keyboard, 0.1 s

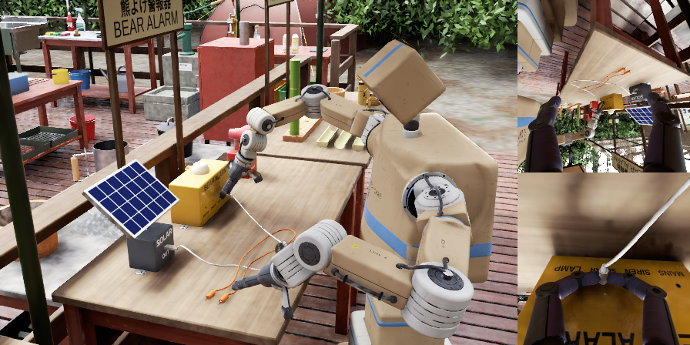R -127 762 1785, -45 88 15, -31 0 -95, 6, tips 0 -12 129, 0 11 130. L 18 650 1052, -18 63 76, -97 0 -23, 126, tips 0 75 146, 0 -74 147. Base. Camera 811, 0 35 93, 100 1 0

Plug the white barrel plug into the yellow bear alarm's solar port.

R> a1 x6
